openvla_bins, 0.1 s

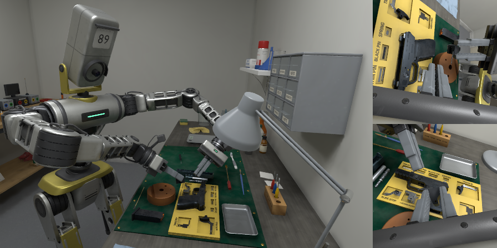R -27 192 818, 82 55 17, 26 -9 -96, 19. L 44 188 867, -62 73 -31, -77 -63 5, 3. Base. Camera 1401, 4 -96 -27

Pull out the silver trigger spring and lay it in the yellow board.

130 137 114 138 140 134 0 133 135 119 142 135 110 0 128 128 128
